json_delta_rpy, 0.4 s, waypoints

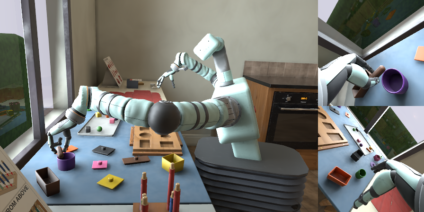R 481 -344 971, 0 0 -100, 86 50 0, 81, tips 13 -10 103, 18 89 104, 3 90 105. L 625 490 880, 0 -1 -100, -71 -70 0, 6, tips 13 -26 104, 13 -53 105, 5 -37 57. Base. Camera 114 1103 1247, 26 -93 -26, -96 -28 5

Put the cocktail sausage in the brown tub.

{"right": {"position": {"x": -0.1, "y": 0.2, "z": 0.2}, "thumb": {"thumb_x": -0.1, "thumb_y": 0.1, "thumb_z": 0.0}, "index": {"index_x": 0.0, "index_y": -0.1, "index_z": 0.0}, "middle": {"middle_x": 0.0, "middle_y": -0.1, "middle_z": 0.0}}, "left": {"position": {"x": -22.0, "y": 84.1, "z": 3.4}, "rotation": {"roll": 0.3, "pitch": 0.1, "yaw": 12.7}, "grip": 0.00, "thumb": {"thumb_x": 0.6, "thumb_y": -3.8, "thumb_z": -0.9}, "index": {"index_x": 0.4, "index_y": 3.6, "index_z": -0.9}, "middle": {"middle_x": -0.1, "middle_y": 0.0, "middle_z": 0.7}}, "base": {"forward": 0.0, "left": 0.1, "turn_left": 0.0}}
